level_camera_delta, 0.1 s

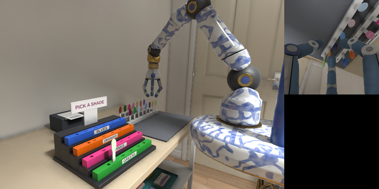R 62 176 978, -1 100 -1, -83 0 55, 35, tips 0 -26 146, 22 13 146, -22 13 146. Base. Camera 325, 0 18 98, 100 -3 0

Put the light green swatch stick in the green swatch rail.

R514505560502500499501t500499500i500500500m500499500 B500500500
